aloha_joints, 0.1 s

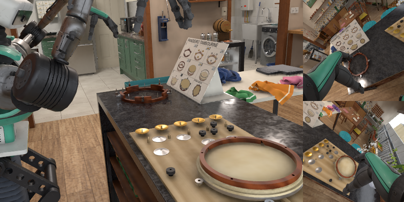R joints 103 68 -39 91 79 -113 16, 430 -412 403, 0 0 -100, 100 0 0, 96, tips 15 -12 123, 21 106 124, 4 106 125, -13 107 122, -28 104 102. L joints 130 69 -83 115 92 -95 47, 426 250 335, 0 0 -100, -100 0 0, 96, tips 15 12 123, 21 -106 124, 4 -106 125, -13 -107 122, -28 -104 102. Torso joints 279. Base. Camera 159 -1070 444, 32 90 -30, 93 -36 -6
[2.276, 1.197, -1.454, 2.015, 1.597, -1.653, 0.815, 1.00, 0.015, 0.012, 0.123, 0.021, -0.106, 0.124, 0.004, -0.106, 0.125, -0.013, -0.107, 0.122, -0.028, -0.104, 0.102, 1.794, 1.183, -0.686, 1.586, 1.376, -1.970, 0.281, 1.00, 0.015, -0.012, 0.123, 0.021, 0.106, 0.124, 0.004, 0.106, 0.125, -0.013, 0.107, 0.122, -0.028, 0.104, 0.102, 0.279, 0.000, 0.000, 0.000]

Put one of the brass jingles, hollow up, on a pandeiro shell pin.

[2.278, 1.198, -1.453, 2.018, 1.598, -1.656, 0.818, 1.00, 0.015, 0.012, 0.123, 0.021, -0.106, 0.124, 0.004, -0.106, 0.125, -0.013, -0.107, 0.122, -0.028, -0.104, 0.102, 1.794, 1.187, -0.684, 1.588, 1.379, -1.971, 0.281, 1.00, 0.015, -0.012, 0.123, 0.021, 0.106, 0.124, 0.004, 0.106, 0.125, -0.013, 0.107, 0.122, -0.028, 0.104, 0.102, 0.279, 0.033, -0.050, -0.044]
